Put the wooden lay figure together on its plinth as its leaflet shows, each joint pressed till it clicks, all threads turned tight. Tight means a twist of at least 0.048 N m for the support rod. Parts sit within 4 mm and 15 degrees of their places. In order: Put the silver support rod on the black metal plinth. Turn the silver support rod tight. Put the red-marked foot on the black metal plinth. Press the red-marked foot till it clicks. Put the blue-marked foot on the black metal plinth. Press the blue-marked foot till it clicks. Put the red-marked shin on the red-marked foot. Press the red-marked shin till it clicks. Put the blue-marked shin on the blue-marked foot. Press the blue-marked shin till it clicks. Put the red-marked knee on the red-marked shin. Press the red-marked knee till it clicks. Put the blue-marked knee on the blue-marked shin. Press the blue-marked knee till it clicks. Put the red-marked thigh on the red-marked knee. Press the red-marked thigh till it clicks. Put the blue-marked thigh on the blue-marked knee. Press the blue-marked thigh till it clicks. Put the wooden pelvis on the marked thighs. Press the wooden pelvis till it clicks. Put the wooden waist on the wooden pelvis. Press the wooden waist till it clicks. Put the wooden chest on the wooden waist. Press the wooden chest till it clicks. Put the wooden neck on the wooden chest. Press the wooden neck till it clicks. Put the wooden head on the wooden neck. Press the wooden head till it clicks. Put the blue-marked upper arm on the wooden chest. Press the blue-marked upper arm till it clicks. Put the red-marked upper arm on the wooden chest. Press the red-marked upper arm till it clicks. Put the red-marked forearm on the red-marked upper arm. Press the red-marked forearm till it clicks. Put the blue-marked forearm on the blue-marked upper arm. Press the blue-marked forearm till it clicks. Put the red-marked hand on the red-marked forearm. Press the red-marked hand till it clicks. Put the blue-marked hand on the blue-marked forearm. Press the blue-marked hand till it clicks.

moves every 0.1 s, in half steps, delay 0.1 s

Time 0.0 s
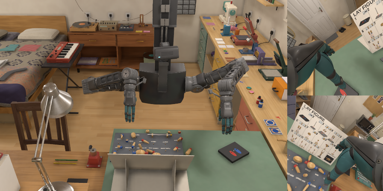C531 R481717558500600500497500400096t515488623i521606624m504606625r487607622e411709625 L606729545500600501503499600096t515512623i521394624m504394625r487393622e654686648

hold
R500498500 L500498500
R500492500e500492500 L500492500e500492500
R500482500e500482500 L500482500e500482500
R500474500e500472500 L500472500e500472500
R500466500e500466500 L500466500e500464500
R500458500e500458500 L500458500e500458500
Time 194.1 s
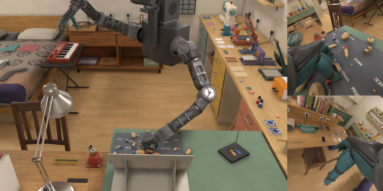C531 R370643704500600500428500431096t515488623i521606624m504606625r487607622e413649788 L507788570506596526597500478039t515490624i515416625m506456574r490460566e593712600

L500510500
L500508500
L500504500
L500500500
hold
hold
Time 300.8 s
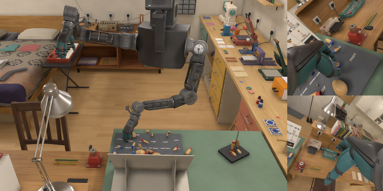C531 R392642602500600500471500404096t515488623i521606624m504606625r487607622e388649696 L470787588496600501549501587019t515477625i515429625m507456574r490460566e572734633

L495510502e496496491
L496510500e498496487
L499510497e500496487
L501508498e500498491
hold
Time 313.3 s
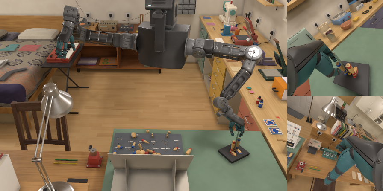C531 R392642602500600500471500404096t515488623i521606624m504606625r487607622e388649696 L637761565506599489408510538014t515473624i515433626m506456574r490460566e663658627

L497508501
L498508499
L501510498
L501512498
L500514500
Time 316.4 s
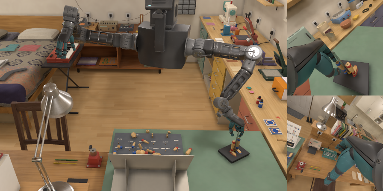C531 R392643602500600500471500404096t515488623i521606624m504606625r487607622e388649696 L637761566505599490408508538014t515473624i515432625m506456574r490460566e662655625

hold
hold
L500500500
hold
hold
L497502501499500497500
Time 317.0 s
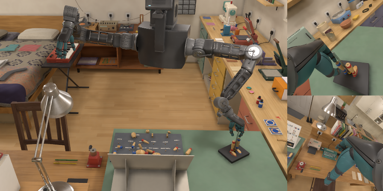C531 R392643602500600500471500404096t515488623i521606624m504606625r487607622e388649697 L637761565505599490408508538013t515473624i515433625m506456574r490460566e662656625

L496504500498500495500
L495508502497500496500
L498506499
hold
hold
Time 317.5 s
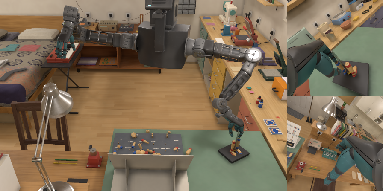C531 R392643602500600500471500404096t515488623i521606624m504606625r487607622e388649697 L636762565507599488408511538013t515473624i515433625m506456574r490460566e663662628

hold
L500506500
L500508500
hold
L501506503
hold
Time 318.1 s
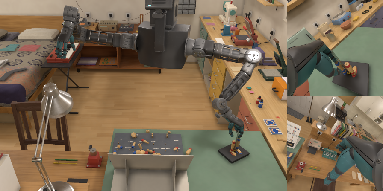C531 R392643602500600500471500404096t515488623i521606624m504606625r487607622e388649697 L636762565507599488408511538013t515473624i515433625m506456574r490460566e663664629

hold
Li500499500
L499508502
L498512504
L498514504
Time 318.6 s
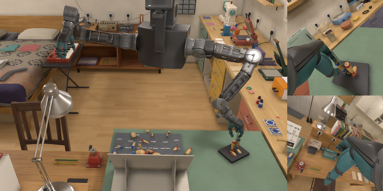C531 R392643602500600500471500404096t515488623i521606624m504606625r487607622e388649697 L636762565508599488408512538013t515473624i515433625m506456574r490460566e664665630

hold
hold
L500498504t500507500i501492501
L498480504i501491501
L500450500e478394452
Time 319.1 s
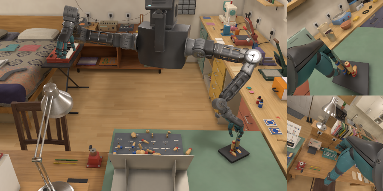C531 R392643602500600500471500404096t515488623i521606624m504606625r487607622e388649697 L636761566508599488408511538021t515478624i516427626m506456574r490460566e663661628

L499430497i499498500e470376454
L503434499i499501500e471392470
L501454503
L501476503
hold
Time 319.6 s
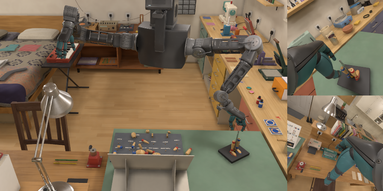C531 R392643602500600500471500404096t515488623i521606624m504606625r487607622e388649697 L636748565507599488408511538024t515480624i515426626m506456574r490460566e658639621

L500500500
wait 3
B499500499
B492498493
B479495482
B464490470
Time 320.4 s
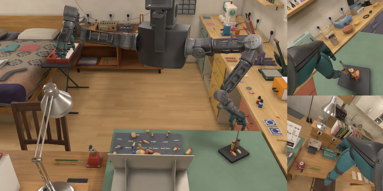C531 R392642605500600500470500404096t515488623i521606624m504606625r487607622e388648703 L635748566507599488408511539024t515480624i515426626m506456574r490460566e656639622

B451486459
B443482452
B440480448
B443478450
B450478455
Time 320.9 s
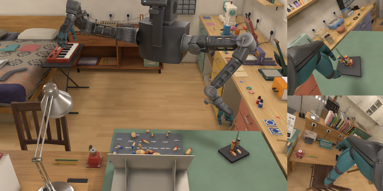C531 R382642655500600500456500410096t515488623i521606624m504606625r487607622e393649755 L616749579505599488415511552024t515480624i515426626m506456574r490460566e645639631

B461481464
B474487475
B488494488
hold
hold
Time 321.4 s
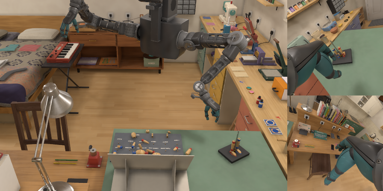C531 R377643686500600500448500415096t515488623i521606624m504606625r487607622e397649779 L603749588504599487421511560024t515480624i515426626m506456574r490460566e639639636

hold
hold
hold
L501494498499504506500
L505486496498506512500
